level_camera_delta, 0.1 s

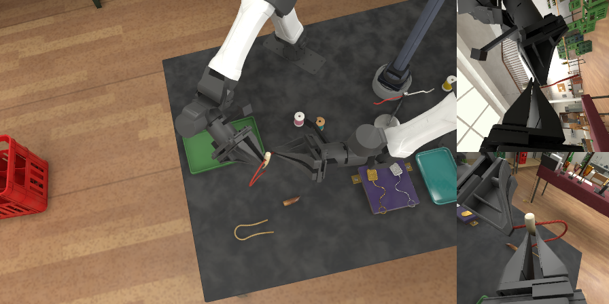R -21 914 334, 59 32 -74, -58 -47 -67, 11. L 12 914 359, -97 -21 -15, -9 82 -57, 3. Camera 1128, -10 93 37, 99 11 0

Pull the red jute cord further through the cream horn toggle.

R500500500500500500497 L510506513500500500499
